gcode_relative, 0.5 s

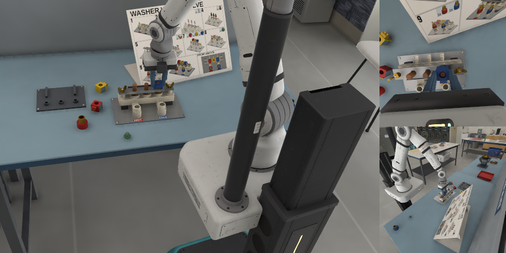R 482 163 96, 11 -1 -99, -13 -99 -1, 29. Base. Camera -607 564 893, 68 -34 -65, -38 -92 9

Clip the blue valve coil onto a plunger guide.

G91 G1 X-0.1 Y0.4 Z2.3 A-0.3 B0.2 C0.0 S43.9
